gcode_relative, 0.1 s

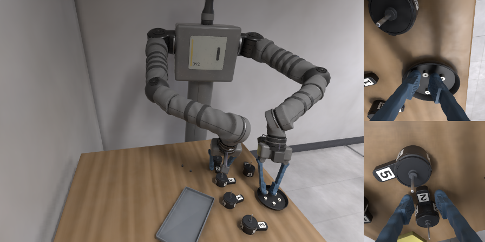R 530 7 28, -36 3 -93, -9 -100 0, 36. L 651 157 26, 35 -6 -93, 17 99 0, 14. Camera 1105 -197 560, -87 8 -49, 6 100 4

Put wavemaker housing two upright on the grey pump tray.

T1 G91 G1 X0.0 Y-0.1 Z-1.3
T2 G91 G1 X0.0 Y-0.1 Z-1.5
